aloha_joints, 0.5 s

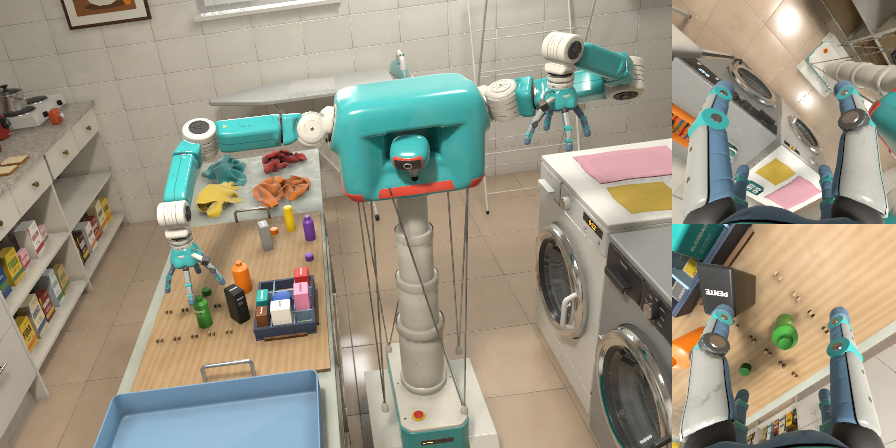R joints 20 96 -40 85 -80 71 -95, 345 -638 142, 0 1 -100, 2 -100 -1, 126, tips 0 -73 123, 70 0 126, 0 73 123, -73 0 123. L joints 76 81 -34 119 -62 115 -25, 328 323 422, 0 0 -100, 0 -100 0, 126, tips 0 73 123, 73 0 123, 0 -73 123, -73 0 123. Torso joints 561. Base. Camera 1693 -226 996, -88 -1 -47, 5 99 -12
[1.328, 1.410, -0.590, 2.084, -1.081, 2.011, -0.440, 1.00, 0.000, 0.073, 0.123, 0.073, 0.000, 0.123, 0.000, -0.073, 0.123, -0.073, 0.000, 0.123, 0.351, 1.683, -0.691, 1.484, -1.404, 1.233, -1.666, 1.00, 0.000, -0.073, 0.123, 0.070, 0.000, 0.126, 0.000, 0.073, 0.123, -0.073, 0.000, 0.123, 0.561, 0.000, 0.000, 0.000]

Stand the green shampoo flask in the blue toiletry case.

[1.328, 1.410, -0.590, 2.084, -1.081, 2.011, -0.440, 1.00, 0.000, 0.073, 0.123, 0.073, 0.000, 0.123, 0.000, -0.073, 0.123, -0.073, 0.000, 0.123, 0.361, 1.682, -0.703, 1.489, -1.403, 1.228, -1.134, 0.75, 0.000, -0.056, 0.123, 0.050, 0.000, 0.124, 0.000, 0.051, 0.124, -0.050, 0.000, 0.123, 0.561, 0.000, 0.000, 0.000]
